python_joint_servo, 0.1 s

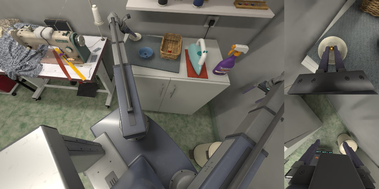R joints 0 150 192 0 -90 0, 793 -169 -9, 0 0 -100, 0 -100 0, 80. L joints 63 157 182 41 -80 102, 541 798 52, 66 -13 -74, -19 -98 0, 15. Torso joints 540. Camera 2 51 671, 30 36 -89, 77 -64 0
right.servo_j([0.000, 0.150, 0.192, 0.000, -1.572, 0.000])
right.gripper.move(0.080)
left.servo_j([1.101, 0.157, 0.182, 0.717, -1.390, 1.780])
left.gripper.move(0.015)
torso.move(0.540)

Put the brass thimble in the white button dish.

left.servo_j([1.079, 0.158, 0.183, 0.628, -1.390, 1.809])
left.gripper.move(0.000)
